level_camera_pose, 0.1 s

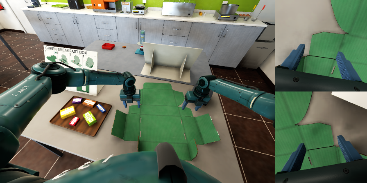R 316 556 413, -7 100 1, 100 7 -5, 70. L -33 559 433, 7 100 0, 99 -7 -7, 70. Base. Head 12 45. Camera 601, 0 71 71, 100 0 0
R579639353493600501600507495070 L492640358507600500599493493070 B500500500 E500500

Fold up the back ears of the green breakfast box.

R579641353 L492642358 E499499
